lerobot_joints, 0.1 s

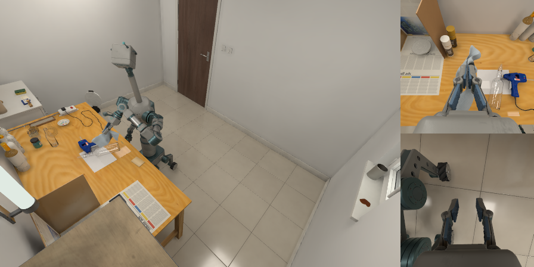R joints -42 4 12 87 -132 17 -46, 63 -335 351, 42 0 -91, 1 -100 0, 38. L joints 116 43 -55 114 -105 101 55, 515 161 1208, 78 -15 -61, -19 -98 0, 3. Torso joints 229. Base. Camera 1034 1221 2193, -65 -35 -68, -54 84 9
{"right_j1.pos": -41.6, "right_j2.pos": 4.1, "right_j3.pos": 12.2, "right_j4.pos": 87.1, "right_j5.pos": -132.4, "right_j6.pos": 17.2, "right_j7.pos": -46.0, "right_grip.pos": 39, "left_j1.pos": 116.1, "left_j2.pos": 42.8, "left_j3.pos": -55.0, "left_j4.pos": 114.0, "left_j5.pos": -105.3, "left_j6.pos": 100.7, "left_j7.pos": 54.6, "left_grip.pos": 3, "t1.pos": 229.2, "forward.pos": 0.0, "left.pos": 0.0, "turn_left.pos": 0.0}

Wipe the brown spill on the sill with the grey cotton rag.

{"right_j1.pos": -41.7, "right_j2.pos": 4.0, "right_j3.pos": 12.2, "right_j4.pos": 87.2, "right_j5.pos": -132.5, "right_j6.pos": 17.2, "right_j7.pos": -46.0, "right_grip.pos": 39, "left_j1.pos": 116.1, "left_j2.pos": 43.0, "left_j3.pos": -54.9, "left_j4.pos": 114.1, "left_j5.pos": -105.3, "left_j6.pos": 100.7, "left_j7.pos": 54.6, "left_grip.pos": 6, "t1.pos": 229.3, "forward.pos": 5.7, "left.pos": 54.6, "turn_left.pos": 3.5}
